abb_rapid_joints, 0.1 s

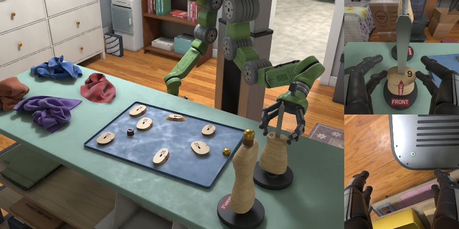R joints -8 -59 53 60 163 63 81, 179 -182 447, 0 0 -100, 0 100 0, 126, tips 18 -74 147, 18 74 147, -18 74 147, -18 -74 147. L joints 82 -2 65 58 78 -99 73, 341 722 954, 79 35 -50, 41 -91 0, 76, tips 18 46 147, 18 -46 147, -18 -38 147, -18 38 146. Torso joints 578. Base. Camera 1110 1413 1627, -43 -74 -52, -86 51 -1
T_ROB_R: MoveAbsJ [-8.5,-59.1,53.0,60.2,162.9,63.4,81.3], vmax, fine, tool0;
T_ROB_R: g_MoveTo 126.1;
T_ROB_R: Set_thumb [18.4,-73.9,146.7];
T_ROB_R: Set_index [18.4,73.7,146.7];
T_ROB_R: Set_middle [-18.4,73.7,146.7];
T_ROB_R: Set_ring [-18.4,-73.7,146.7];
T_ROB_L: MoveAbsJ [81.9,-2.2,65.3,58.2,78.3,-98.8,73.4], vmax, fine, tool0;
T_ROB_L: g_MoveTo 75.7;
T_ROB_L: Set_thumb [18.4,45.8,146.5];
T_ROB_L: Set_index [18.4,-45.9,146.7];
T_ROB_L: Set_middle [-18.4,-38.3,146.8];
T_ROB_L: Set_ring [-18.4,38.4,146.5];
Set_torso [577.5];
Set_base [0.0,0.0,0.0];

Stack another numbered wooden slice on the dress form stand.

T_ROB_R: MoveAbsJ [-8.6,-59.1,53.0,60.2,162.8,63.5,81.4], vmax, fine, tool0;
T_ROB_R: Set_thumb [18.4,-73.8,146.7];
T_ROB_R: Set_ring [-18.4,-73.6,146.7];
T_ROB_L: MoveAbsJ [81.9,-2.2,65.2,58.2,78.1,-98.6,73.2], vmax, fine, tool0;
T_ROB_L: Set_thumb [18.4,46.5,146.5];
T_ROB_L: Set_index [18.4,-45.6,146.7];
T_ROB_L: Set_middle [-18.4,-32.8,146.3];
T_ROB_L: Set_ring [-18.4,32.8,146.0];
Set_base [0.0,0.1,0.0];
